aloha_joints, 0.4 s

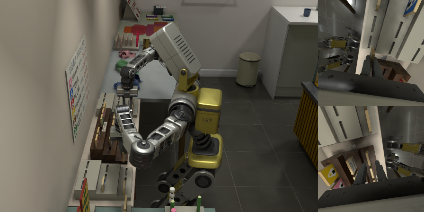R joints 109 42 -103 117 -78 83 -29, 378 -140 120, 0 0 -100, -98 -20 0, 26. L joints 104 74 -96 138 -81 93 -15, 293 253 117, -1 0 -100, 98 19 0, 7. Torso joints 354. Base. Camera -84 1521 1115, 15 -85 -50, -98 -18 3
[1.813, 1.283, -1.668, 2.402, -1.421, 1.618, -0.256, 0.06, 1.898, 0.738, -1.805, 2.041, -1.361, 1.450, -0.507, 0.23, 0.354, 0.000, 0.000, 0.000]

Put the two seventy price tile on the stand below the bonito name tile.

[1.796, 0.885, -1.682, 2.274, -1.417, 1.528, 0.003, 0.00, 1.907, 0.988, -1.829, 2.071, -1.399, 1.505, -0.717, 0.23, 0.353, 0.000, 0.000, 0.000]
